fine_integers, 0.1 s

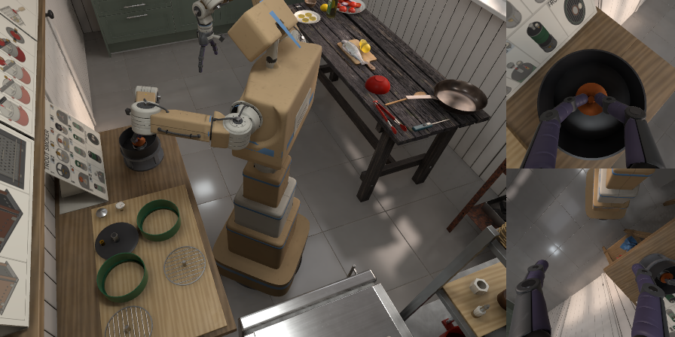R 371 -175 1237, 0 0 -100, 0 100 0, 126, tips 0 -74 146, 0 74 147. L 541 199 1026, 45 -1 -89, -3 -100 -1, 9, tips 0 14 146, 0 -12 146. Base. Camera -332 1029 2148, 24 -60 -77, -92 -39 2
37071,-17506,123651,-6,-31392,50,12610,0,-7440,14612,0,7364,14674,54098,19913,102636,-30535,525,-7328,890,0,1396,14564,0,-1155,14587,0,0,0

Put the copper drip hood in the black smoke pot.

37062,-17502,123663,-6,-31394,58,12610,0,-7436,14613,0,7360,14675,54105,19909,102776,-30556,526,-7316,1571,0,1797,14564,0,-1612,14588,-8,4,2
